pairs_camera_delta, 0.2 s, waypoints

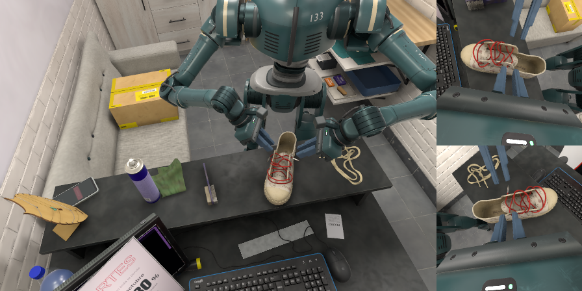R 158 -2 843, 67 60 43, -33 76 -56, 14. L 252 17 815, -54 36 76, 28 -78 57, 14. Base. Camera 785, -9 -61 -79

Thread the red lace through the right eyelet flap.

R: position x=-1 y=+0 z=+0 rotation rx=+0.0 ry=+0.7 rz=-0.6 grip=+1 | L: position x=+1 y=+0 z=-1 rotation rx=+0.3 ry=+0.1 rz=+0.1 | base forward=+0 left=+0 turn_left=+0.0
